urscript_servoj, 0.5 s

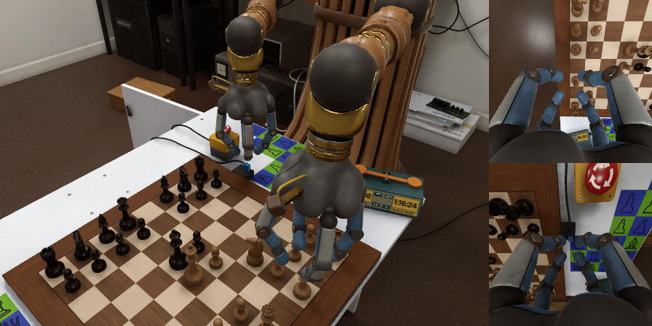R joints -12 10 -19 89 5 -96 -103, 553 28 90, 2 4 -100, -71 71 2, 31, tips 0 -26 179, 25 0 179, 0 25 179, -25 0 179. L joints 2 32 12 67 -6 -89 121, 809 364 174, 17 3 -98, 70 -71 10, 46, tips 0 33 179, 33 0 179, 0 -33 179, -33 0 178. Torso joints 391. Camera 1174 556 653, -61 -52 -60, -65 76 0
servoj([-0.2154, 0.1746, -0.3391, 1.5522, 0.0835, -1.6713, -1.7931]) # right
rq_move(214) # right
set_thumb([0.000, -0.026, 0.179]) # right
set_index([0.025, 0.000, 0.179]) # right
set_middle([0.000, 0.025, 0.179]) # right
set_ring([-0.025, 0.000, 0.179]) # right
servoj([0.0416, 0.5630, 0.2145, 1.1748, -0.0993, -1.5475, 2.1164]) # left
rq_move(195) # left
set_thumb([0.000, 0.033, 0.179]) # left
set_index([0.033, 0.000, 0.179]) # left
set_middle([0.000, -0.033, 0.179]) # left
set_ring([-0.033, 0.000, 0.178]) # left
set_torso([0.391])

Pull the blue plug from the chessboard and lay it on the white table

servoj([-0.2188, 0.1797, -0.3428, 1.5108, 0.0752, -1.6433, -1.7902]) # right
set_index([0.026, 0.000, 0.179]) # right
set_middle([0.000, 0.026, 0.179]) # right
set_ring([-0.026, 0.000, 0.179]) # right
servoj([0.0409, 0.5632, 0.2144, 1.1736, -0.0994, -1.5468, 2.1172]) # left
rq_move(194) # left
set_middle([0.000, -0.033, 0.178]) # left
